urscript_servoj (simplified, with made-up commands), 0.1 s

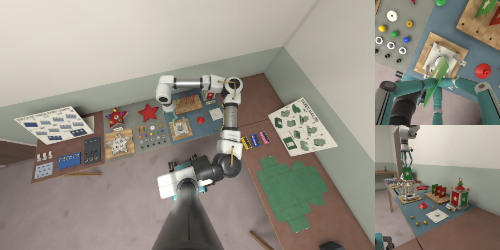R joints 101 28 -94 102 -82 93 -11, 444 -27 300, 0 -7 -100, -9 -99 7, 0, tips 0 -7 199, 4 3 199, -4 3 199. Torso joints 424. Base. Camera 39 -21 1143, 35 -10 -93, -28 -96 0
servoj([1.7634, 0.4919, -1.6452, 1.7782, -1.4290, 1.6160, -0.1991])
rq_move(255)
set_thumb([0.000, -0.007, 0.199])
set_index([0.004, 0.003, 0.199])
set_middle([-0.004, 0.003, 0.199])
set_torso([0.424])
set_base([0.000, 0.000, 0.0000])

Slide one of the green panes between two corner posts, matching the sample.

servoj([1.7327, 0.4823, -1.6492, 1.7937, -1.4554, 1.5962, -0.2405])
rq_move(220)
set_thumb([0.000, 0.014, 0.191])
set_index([-0.015, -0.015, 0.188])
set_middle([0.014, -0.014, 0.189])
set_torso([0.425])
set_base([0.000, 0.000, 0.0002])
